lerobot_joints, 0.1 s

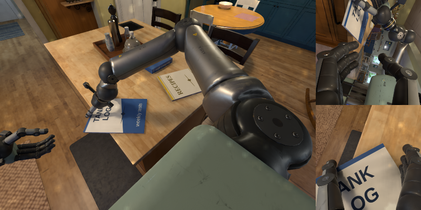R joints 97 36 -111 109 -48 -33 -138, 638 -108 22, 62 15 -77, 35 -93 10, 126, tips 0 -77 145, 23 74 147, 0 74 147, -23 74 147. L joints 56 49 -55 84 -66 51 -146, 528 111 110, -19 -96 -21, 7 -22 97, 39, tips 0 29 145, 23 -28 147, 0 -28 147, -23 -28 147. Torso joints 749. Camera 112 -50 540, 46 -43 -78, -68 -74 0
{"right_j1.pos": 97.0, "right_j2.pos": 36.5, "right_j3.pos": -111.1, "right_j4.pos": 109.3, "right_j5.pos": -48.1, "right_j6.pos": -33.3, "right_j7.pos": -138.3, "right_grip.pos": 100, "right_thumb_x.pos": 0.0, "right_thumb_y.pos": -76.7, "right_thumb_z.pos": 144.9, "right_index_x.pos": 23.0, "right_index_y.pos": 73.7, "right_index_z.pos": 146.7, "right_middle_x.pos": 0.0, "right_middle_y.pos": 73.7, "right_middle_z.pos": 146.7, "right_ring_x.pos": -23.0, "right_ring_y.pos": 73.9, "right_ring_z.pos": 146.7, "left_j1.pos": 55.9, "left_j2.pos": 48.6, "left_j3.pos": -54.8, "left_j4.pos": 84.1, "left_j5.pos": -66.1, "left_j6.pos": 50.9, "left_j7.pos": -146.1, "left_grip.pos": 31, "left_thumb_x.pos": 0.0, "left_thumb_y.pos": 29.4, "left_thumb_z.pos": 144.8, "left_index_x.pos": 23.0, "left_index_y.pos": -27.5, "left_index_z.pos": 146.7, "left_middle_x.pos": 0.0, "left_middle_y.pos": -27.5, "left_middle_z.pos": 146.7, "left_ring_x.pos": -23.0, "left_ring_y.pos": -27.5, "left_ring_z.pos": 146.7, "t1.pos": 749.3}

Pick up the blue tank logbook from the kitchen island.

{"right_j1.pos": 96.9, "right_j2.pos": 36.8, "right_j3.pos": -111.2, "right_j4.pos": 112.1, "right_j5.pos": -46.1, "right_j6.pos": -33.5, "right_j7.pos": -141.3, "right_grip.pos": 100, "right_thumb_x.pos": 0.0, "right_thumb_y.pos": -76.4, "right_thumb_z.pos": 145.0, "right_index_x.pos": 23.0, "right_index_y.pos": 73.6, "right_index_z.pos": 146.8, "right_middle_x.pos": 0.0, "right_middle_y.pos": 73.6, "right_middle_z.pos": 146.8, "right_ring_x.pos": -23.0, "right_ring_y.pos": 71.8, "right_ring_z.pos": 147.5, "left_j1.pos": 66.7, "left_j2.pos": 42.2, "left_j3.pos": -70.1, "left_j4.pos": 69.6, "left_j5.pos": -72.9, "left_j6.pos": 59.7, "left_j7.pos": -162.8, "left_grip.pos": 32, "left_thumb_x.pos": 0.0, "left_thumb_y.pos": 29.6, "left_thumb_z.pos": 144.9, "left_index_x.pos": 23.0, "left_index_y.pos": -28.7, "left_index_z.pos": 146.8, "left_middle_x.pos": 0.0, "left_middle_y.pos": -28.7, "left_middle_z.pos": 146.8, "left_ring_x.pos": -23.0, "left_ring_y.pos": -28.7, "left_ring_z.pos": 146.8, "t1.pos": 749.3}
